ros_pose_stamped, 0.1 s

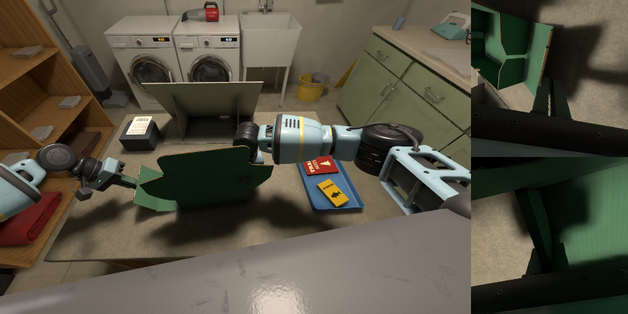R 478 -105 22, 0 0 -100, 2 100 0, 9. L 486 251 69, -1 -61 -79, 0 79 -61, 5. Base. Head -10 52. Camera 150 -13 576, 61 -11 -78, -18 -98 0
right_pose: {position: {x: 0.4784, y: -0.1054, z: 0.0224}, orientation: {x: -0.012, y: -1.000, z: 0.000, w: 0.001}}
right_gripper: {position: 0.0094}
left_pose: {position: {x: 0.4857, y: 0.2513, z: 0.0690}, orientation: {x: -0.003, y: -0.947, z: 0.320, w: 0.006}}
left_gripper: {position: 0.0053}
base: {forward: 0.0000, left: 0.0000, turn_left: 0.000}
head: {pan: -0.178, tilt: 0.900}

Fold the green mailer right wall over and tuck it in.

right_pose: {position: {x: 0.4776, y: -0.1035, z: 0.0186}, orientation: {x: -0.013, y: -1.000, z: -0.003, w: 0.002}}
right_gripper: {position: 0.0079}
left_pose: {position: {x: 0.4862, y: 0.2420, z: 0.0754}, orientation: {x: -0.004, y: -0.959, z: 0.282, w: 0.004}}
left_gripper: {position: 0.0391}
head: {pan: -0.176, tilt: 0.899}
